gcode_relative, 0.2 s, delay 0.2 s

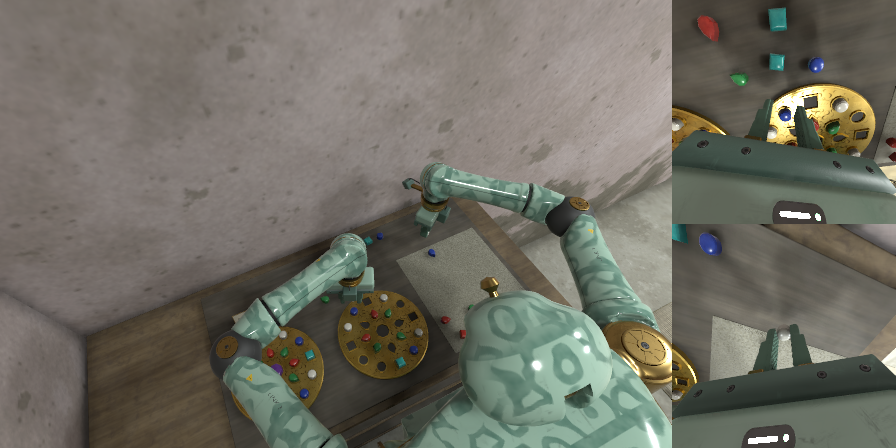R 607 -202 62, 1 1 -100, 55 -83 0, 18. L 506 84 64, 0 0 -100, -42 -91 0, 31. Base. Camera 130 231 928, 57 -19 -80, -40 -91 -6

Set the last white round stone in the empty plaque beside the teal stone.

T1 G91 G1 X-34.0 Y35.6 Z1.5 A-0.2 B-0.1 C1.2 S0.0
T2 G91 G1 X12.2 Y-2.1 Z-0.2 A0.2 B-0.2 C2.4 S31.0
